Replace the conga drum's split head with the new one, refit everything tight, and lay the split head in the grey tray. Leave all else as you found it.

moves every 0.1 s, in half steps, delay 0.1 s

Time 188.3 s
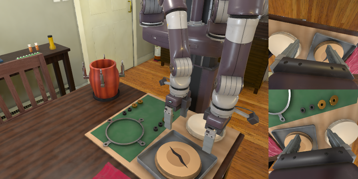C531 R540627400500600499571501570092e536512443 L569627371499600500434500425093e575501389

R576512586500494500500 L581512597
R567520575502494499500 L571518589
R548526553502494499500 L552524562
R527528530502494499500 L529526535
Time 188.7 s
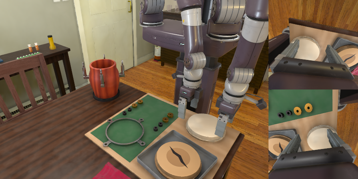C531 R558629419499600499568501574092e548509449 L588629393499600500435499424093e588502391

R510518513 L511518515501500497500
hold
Le496502476
Re498502501 L499498503e498504477
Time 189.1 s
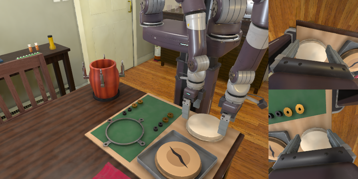C531 R561633423500600500566500576092e551512449 L592633397500600500435500424093e591506391

hold
hold
hold
hold
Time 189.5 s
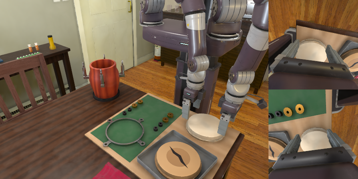C531 R561633423500600500566500575092e551512450 L592633397500600500435500424093e591507388

hold
R499498503 L499498503
R497500503 L497498503
hold
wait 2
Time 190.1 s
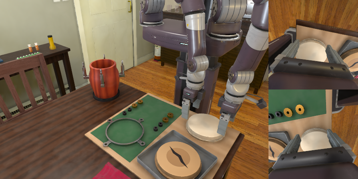C531 R561633423500600500566500575092e550512450 L591633397500600500435500424093e591507388

R501498502
R504498498 L502498499 B499498499
R504498494 L504498494 B498496498
R504498489 L507498490 B496495497
R507498486500498500500 L508498488500498500500 B495493496
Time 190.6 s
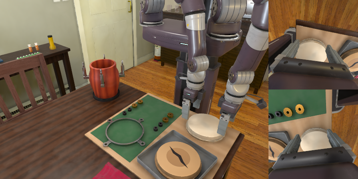C531 R561633423500600500566500575092e550512450 L591633397500600500434500424093e591506389

R510498482 L511498484 B494491496
R511498480498498501500 L513498481500498500500 B493490495
R511498475497498499500 L513498479 B492489494
R513498475 L515498476497496499500 B492488493
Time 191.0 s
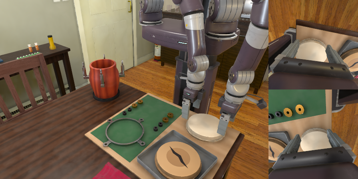C531 R561633423500600500566500575092e549514454 L591633397500600501434500424093e591506392

R514498472500496500500 L515498476 B492487494
R514498472 L515498474500498500500 B491486493
R515498469 L516498471500498500500 B491486493
R514498472499498498500 L516498473500496500500 B491486493
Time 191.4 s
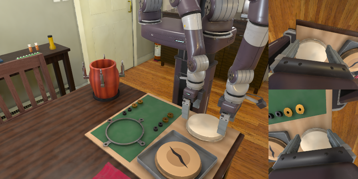C531 R561633423500600500566500575092e548517459 L591633397500600500434500425093e591506397

R516498471499496498500 L517498475 B491487493
R514498472498496501500 L515498474500498500500 B491487493
R513498475 L514498476500498500500 B492488494
R512498477500498500500 L513498479 B493489495
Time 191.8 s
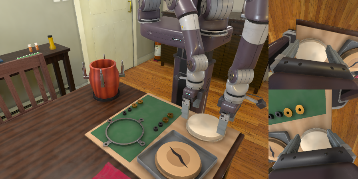C531 R561633423500600500566500575092e547521464 L591633397500600501434500425093e591506402

R509498481 L510498482500498500500 B494491495
R508498483 L509498485 B494492496
R507498486497498499500 L508500488498498501500 B495494497
R505500491 L506498493 B497495497
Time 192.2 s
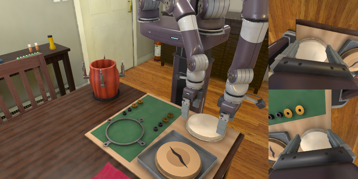C531 R561633424500600501566500575092e546525468 L591633398500600501434501425093e590506405

L503498497
R499498498500500500500 L500498500500500500500
L500498500
hold
